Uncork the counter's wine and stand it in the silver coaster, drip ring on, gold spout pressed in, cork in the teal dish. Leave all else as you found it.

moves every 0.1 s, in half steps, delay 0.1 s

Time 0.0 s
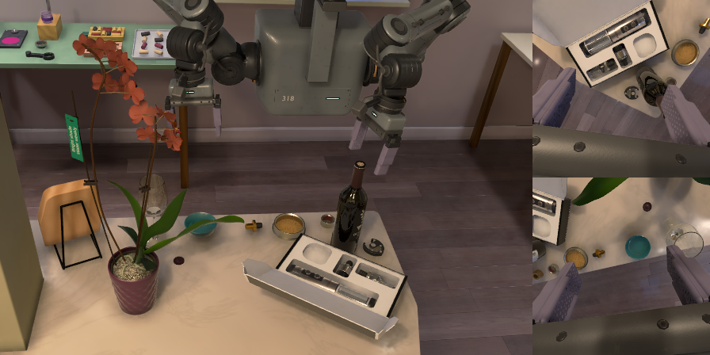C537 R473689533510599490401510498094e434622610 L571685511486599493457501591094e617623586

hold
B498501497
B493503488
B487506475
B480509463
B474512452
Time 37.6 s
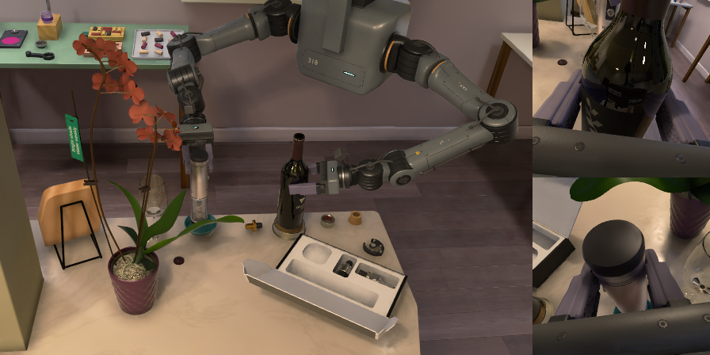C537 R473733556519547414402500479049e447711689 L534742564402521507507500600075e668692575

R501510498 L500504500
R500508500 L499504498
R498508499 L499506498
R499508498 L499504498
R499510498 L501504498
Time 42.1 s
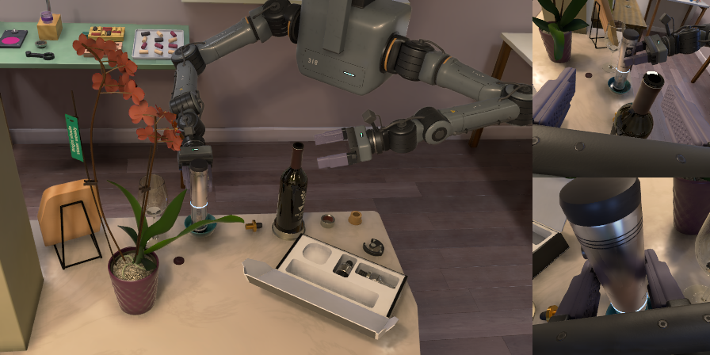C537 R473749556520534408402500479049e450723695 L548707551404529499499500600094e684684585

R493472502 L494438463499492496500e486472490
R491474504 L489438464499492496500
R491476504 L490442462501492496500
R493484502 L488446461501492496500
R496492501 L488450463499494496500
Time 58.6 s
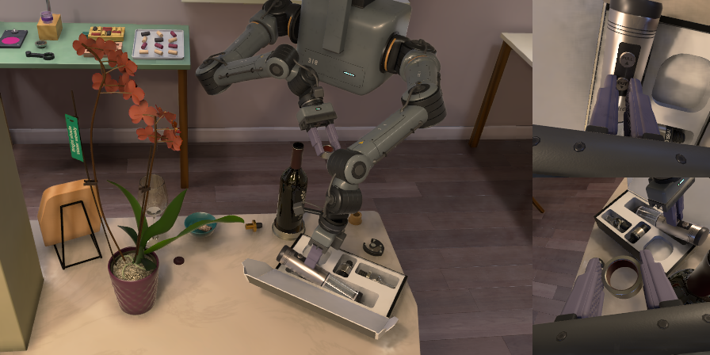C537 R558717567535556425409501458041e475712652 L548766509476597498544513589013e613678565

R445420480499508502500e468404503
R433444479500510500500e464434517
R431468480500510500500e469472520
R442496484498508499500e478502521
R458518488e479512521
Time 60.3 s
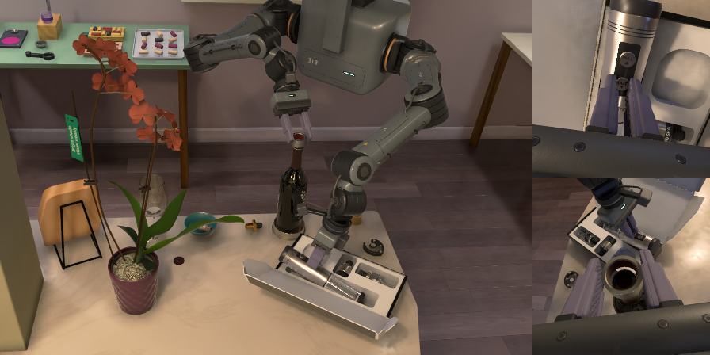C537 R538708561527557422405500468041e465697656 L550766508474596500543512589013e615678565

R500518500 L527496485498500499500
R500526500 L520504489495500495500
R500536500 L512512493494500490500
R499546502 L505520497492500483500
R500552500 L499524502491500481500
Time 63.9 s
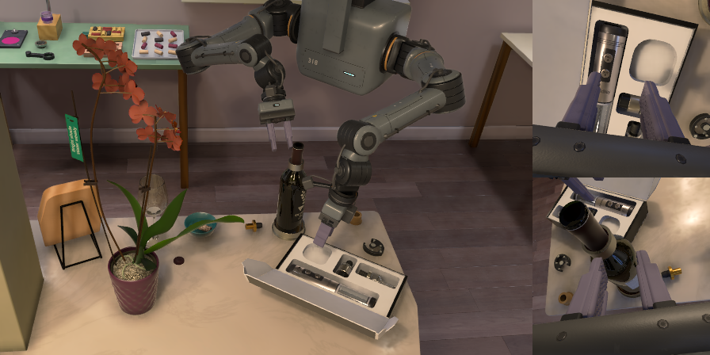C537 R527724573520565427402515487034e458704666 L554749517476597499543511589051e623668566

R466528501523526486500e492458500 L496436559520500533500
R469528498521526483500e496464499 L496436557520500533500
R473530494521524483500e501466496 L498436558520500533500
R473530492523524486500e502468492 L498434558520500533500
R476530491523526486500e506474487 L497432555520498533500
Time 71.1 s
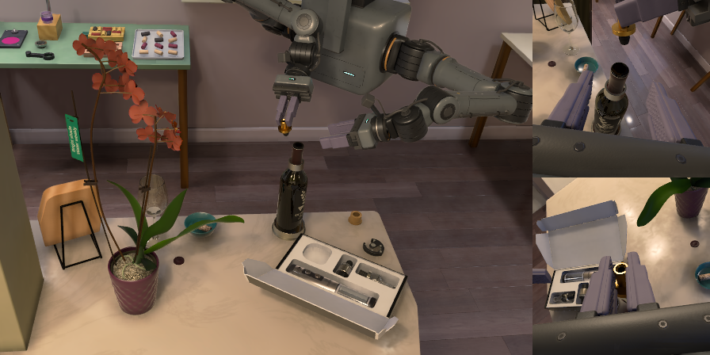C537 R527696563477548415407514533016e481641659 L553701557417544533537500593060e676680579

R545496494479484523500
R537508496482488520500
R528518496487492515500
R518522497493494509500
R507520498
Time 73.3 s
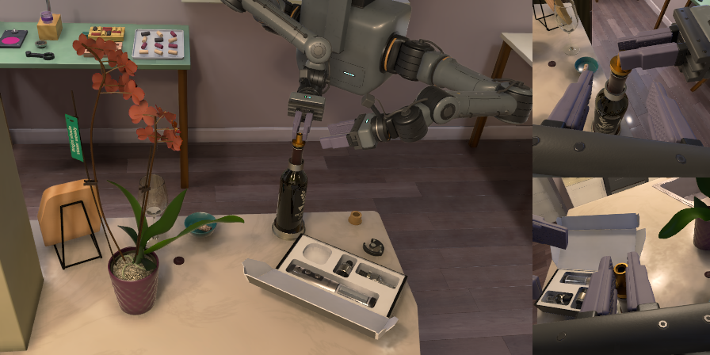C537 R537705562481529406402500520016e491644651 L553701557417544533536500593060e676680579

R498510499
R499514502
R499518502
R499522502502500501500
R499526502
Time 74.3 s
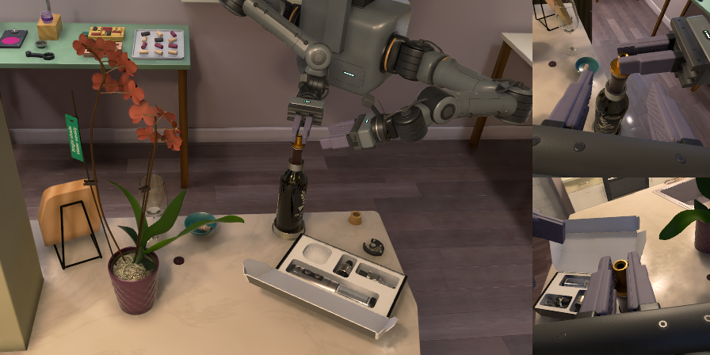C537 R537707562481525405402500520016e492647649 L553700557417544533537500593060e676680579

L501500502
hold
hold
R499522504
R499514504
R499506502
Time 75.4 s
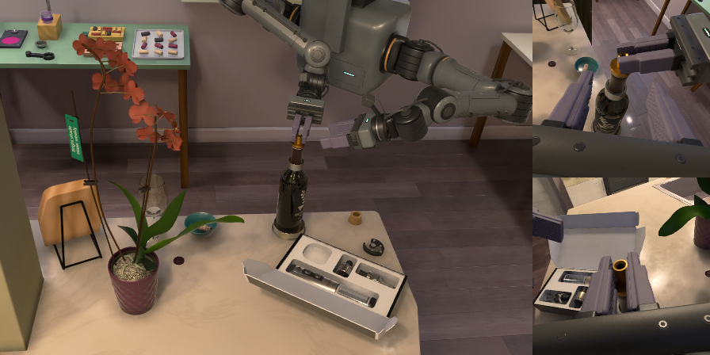C537 R537707562481528406402500520016e491646650 L553700557417544533536500593060e676680579

R500500500500500500534
R500500500
hold
hold
hold
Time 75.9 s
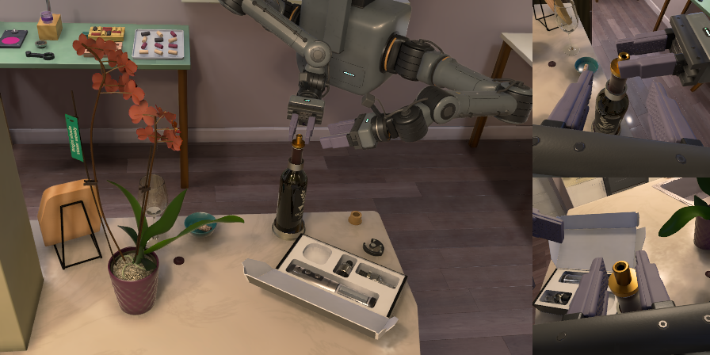C537 R537707562481528406402500520040e491646650 L553700557417544533537500593060e676680579

hold
hold
Re479528494
Re460562487
Re456580486
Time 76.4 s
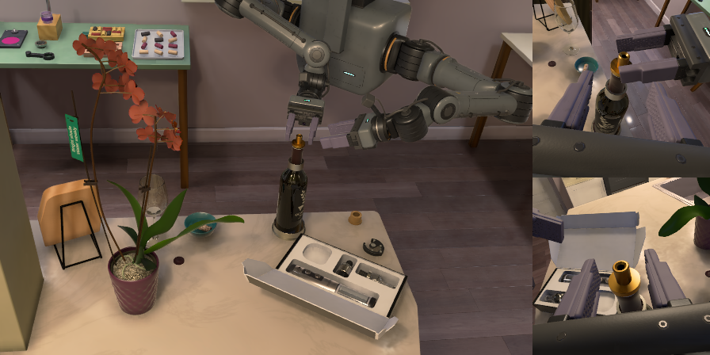C537 R537707562481528406402500520050e489648649 L553700557417544533536500593060e676680579

Re462584487
Re468586489
Re474588490
Re481588493
Re488590492
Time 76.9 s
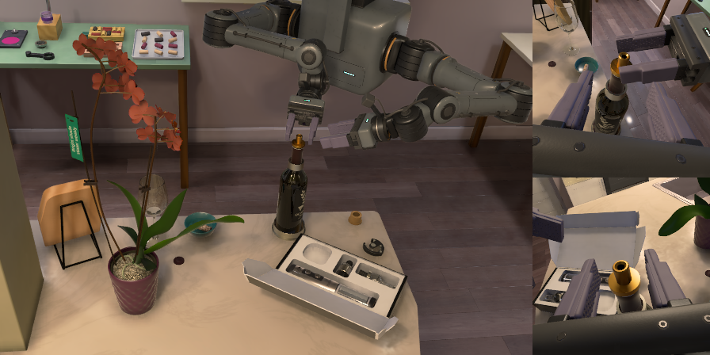C537 R537707562481529406402500520050e479671646 L553700557417544533537500593060e676680579

Re494590498
Re498588499
Re505586504
Re509582507
R502500501e510576509
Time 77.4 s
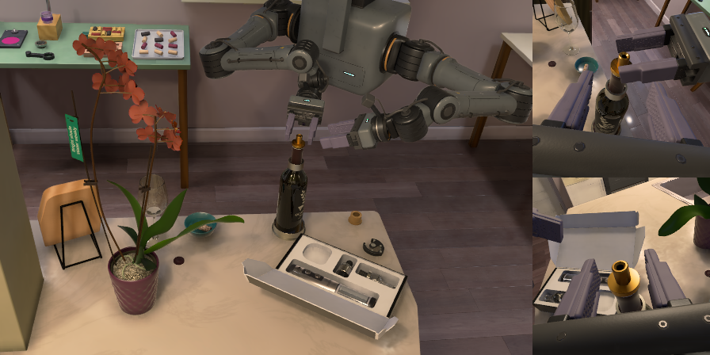C537 R537707562481529406402500520050e478695646 L553700557417544533537500593060e676680579

Re509566511
Re506556514
Re502548515
Re498538516
Re493530517
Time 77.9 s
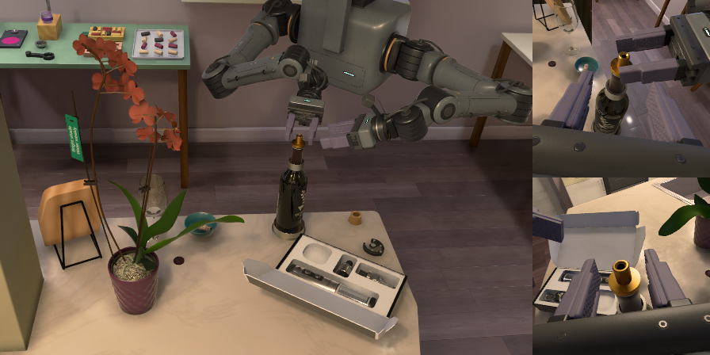C537 R537707562481529406402500520050e481713649 L553700557417544533537500593060e676680579

Re491524516
Re491520516
Re489516516
Re489512516
R500500500e490510514
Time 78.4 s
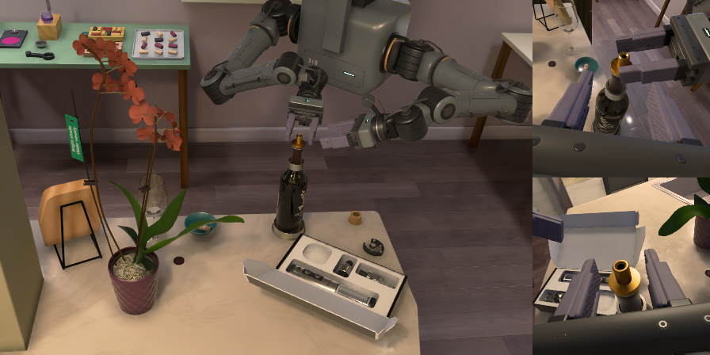C537 R537707562481529406402500520050e479721653 L553700557417544533537500593060e676680579

Re490508514
R503498505
R504492522
R509484542e523548515
R514476560e541564518
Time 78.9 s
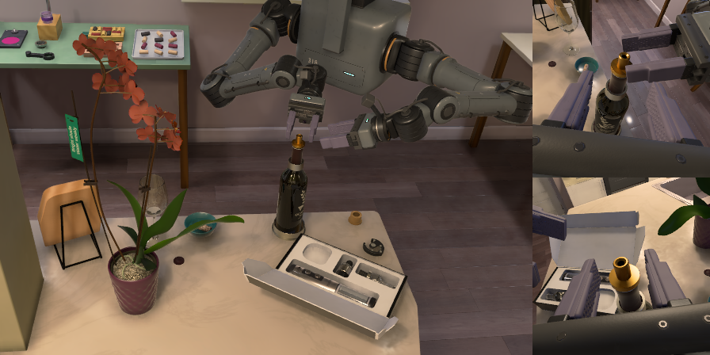C537 R537706565481528406402500520050e479726656 L553700557417544533537500593060e676680579

R515472571e555568518
R514468575e560562517
R513470572e556550514
R512476562e547534509
R510482546e534520503
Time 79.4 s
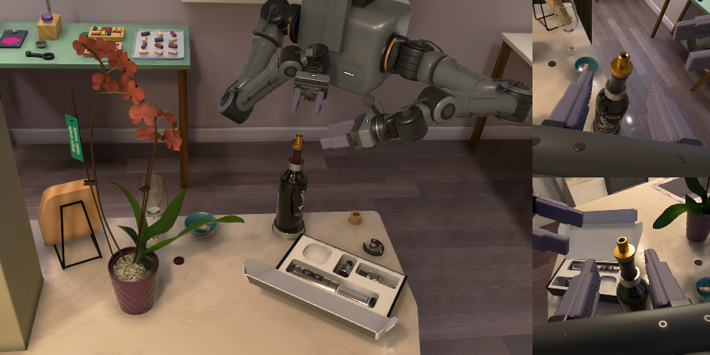C537 R541698584481529406402500519050e493743661 L553700557417544533537500593060e676680579

R504488524e516510501
R500496506e504502499
Re501498498
hold
hold
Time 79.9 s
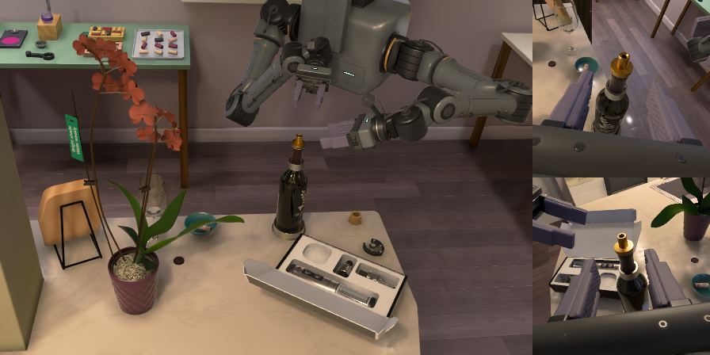C537 R542697589481528406402500520050e498746661 L553700557417544533537500593060e676680579

hold
hold
hold
hold
hold
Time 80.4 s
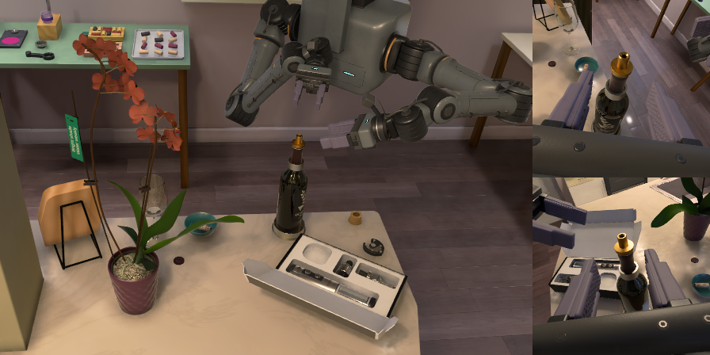C537 R542697589481528406402500520050e498746661 L553700557417544533537500593060e676680579

hold
hold
hold
hold
hold
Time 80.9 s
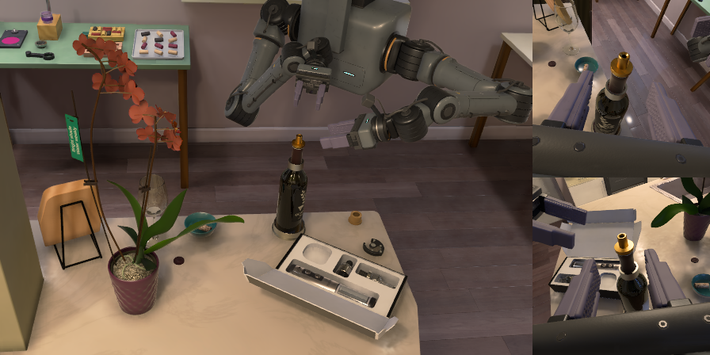C537 R542697589481528406402500520050e498746661 L553700557417544533537500593060e676680579

done
